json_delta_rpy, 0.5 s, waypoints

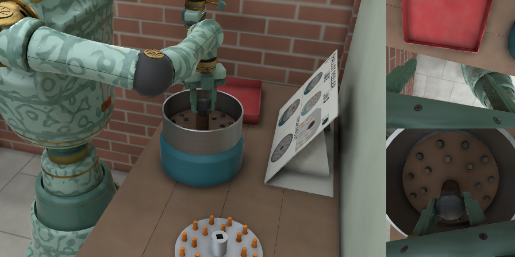R 409 78 195, 0 0 -100, 87 50 0, 42. L 299 403 245, 0 0 -100, 1 -100 0, 110. Base. Camera 640 -905 803, -21 80 -56, 96 26 2

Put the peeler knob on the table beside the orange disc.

{"right": {"position": {"x": 0.4, "y": 0.2, "z": 0.8}, "rotation": {"roll": 0.1, "pitch": 0.1, "yaw": 68.1}, "grip": 0.29}, "left": {"position": {"x": 0.4, "y": 0.2, "z": -0.3}}, "base": {"forward": 0.1, "left": 0.1, "turn_left": 0.0}}
